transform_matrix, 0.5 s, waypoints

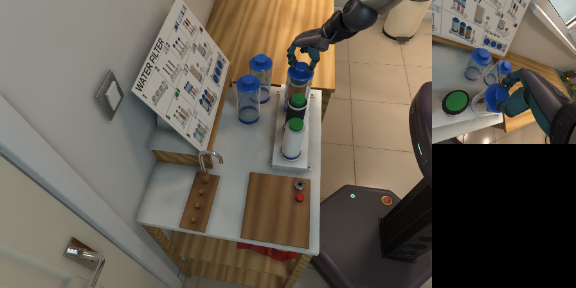R 431 -193 227, 1 0 -100, 86 -51 1, 34, tips 15 22 124, 24 70 125, 5 72 125, -10 43 56, -22 42 51. Base. Camera 484 547 868, 19 -54 -82, -98 -20 -9
matrix: 0.511 0.860 0.008 0.431 0.860 -0.511 0.002 -0.193 0.006 0.006 -1.000 0.227; gripper: 0.034; thumb: 0.015 0.022 0.124; index: 0.024 0.070 0.125; middle: 0.005 0.072 0.125; ring: -0.010 0.043 0.056; little: -0.022 0.042 0.051
base: 0.000 0.000 0.000

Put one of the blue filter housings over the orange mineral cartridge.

matrix: 0.995 0.102 -0.002 0.431 0.102 -0.995 -0.006 -0.192 -0.003 0.005 -1.000 0.226; gripper: 0.019; thumb: 0.019 0.048 0.116; index: 0.022 0.058 0.122; middle: 0.006 0.060 0.121; ring: -0.011 0.042 0.056; little: -0.021 0.041 0.051
